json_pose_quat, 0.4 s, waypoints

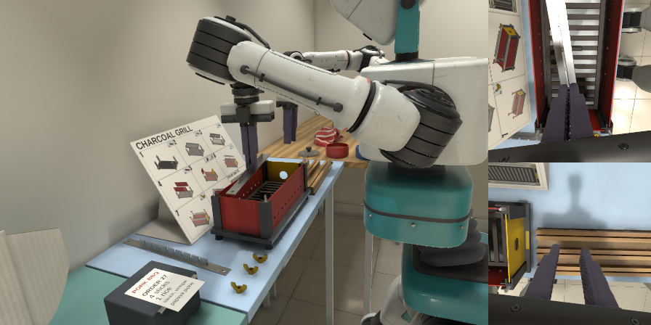R 425 -294 1020, 7 -1 -100, -10 -100 0, 30. L 424 23 1023, -1 1 -100, -99 -15 1, 3. Base. Camera 58 763 1279, 45 -85 -29, -89 -44 -8
{"right": {"position": [0.425, -0.294, 1.020], "rotation": [0.003, 0.998, -0.048, 0.034], "gripper": 0.030}, "left": {"position": [0.424, 0.023, 1.023], "rotation": [0.000, -0.758, 0.652, 0.004], "gripper": 0.003}, "base": [0.000, 0.000, 0.000]}

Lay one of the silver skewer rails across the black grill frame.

{"right": {"position": [0.425, -0.294, 1.021], "rotation": [0.002, 0.999, -0.041, 0.032]}, "left": {"position": [0.432, -0.031, 1.024], "rotation": [0.001, -0.707, 0.707, 0.004], "gripper": 0.000}, "base": [0.000, 0.000, -0.001]}
